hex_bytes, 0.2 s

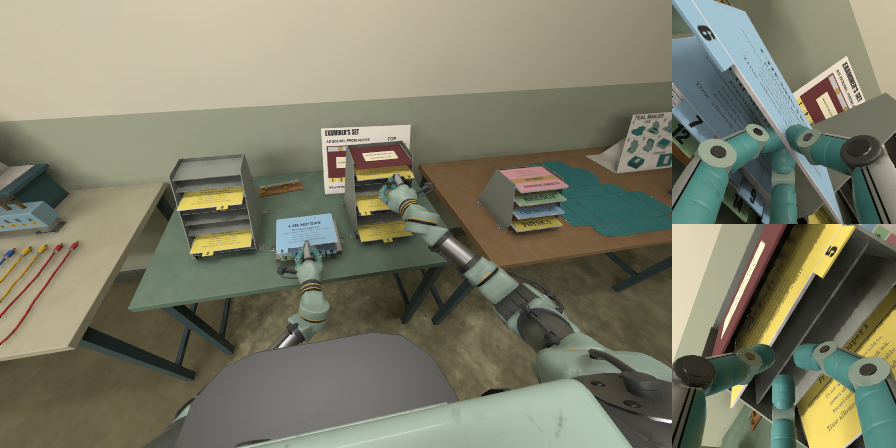R 189 483 632, -16 21 96, 3 98 -21, 18, tips 0 -17 146, 14 9 147, -15 8 147. L -98 612 465, -16 4 99, -1 -100 4, 0, tips 0 10 146, 5 -3 146, -4 -3 146. Base. Head -9 47. Camera 719, 0 73 68, 100 0 0

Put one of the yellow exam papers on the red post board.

800800800800800800E028008008008008008008008008008057CE8778187F6804B1A800800800800800800800800800800800800800800
